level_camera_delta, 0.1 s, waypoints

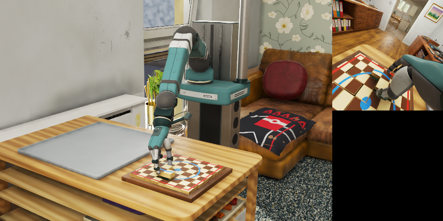R -7 557 1284, 22 96 -15, -57 0 -82, 36, tips 15 12 124, 15 82 126, 7 44 64. Base. Camera 610, 0 27 96, 100 0 0

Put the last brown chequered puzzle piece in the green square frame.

R500505500500501501486t501507500i500493500m500500500 B500500500
